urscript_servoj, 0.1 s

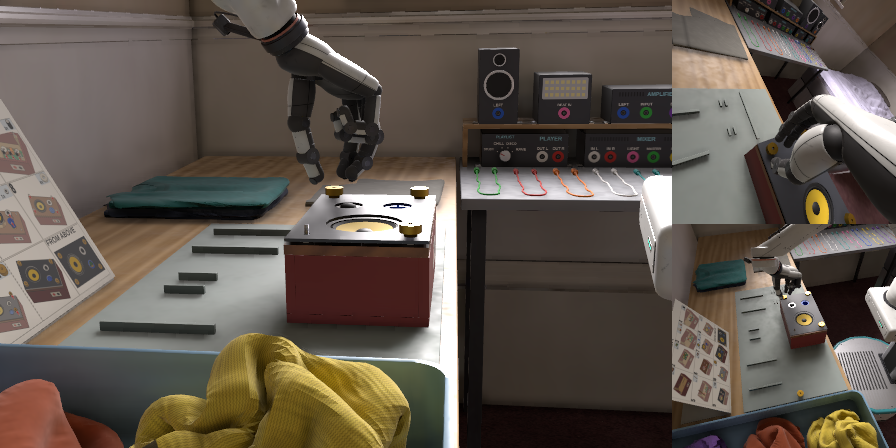R joints -1 37 84 -59 104 108, 604 -102 160, 0 0 -100, -66 -75 0, 31, tips 21 40 176, 33 92 178, 9 92 178, -14 57 93, -30 56 85. Torso joints 515. Base. Camera 257 999 347, 29 -93 -23, -96 -29 -2
servoj([-0.0209, 0.6484, 1.4742, -1.0297, 1.8107, 1.8881])
rq_move(198)
set_thumb([0.021, 0.040, 0.176])
set_index([0.033, 0.092, 0.178])
set_middle([0.009, 0.092, 0.178])
set_ring([-0.014, 0.057, 0.093])
set_little([-0.030, 0.056, 0.085])
set_torso([0.515])
set_base([0.000, 0.000, 0.0000])

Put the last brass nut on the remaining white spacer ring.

servoj([-0.1092, 0.5782, 1.5601, -1.0427, 1.7428, 1.8542])
set_index([0.034, 0.093, 0.178])
set_middle([0.009, 0.093, 0.177])
set_base([0.000, 0.000, 0.0001])
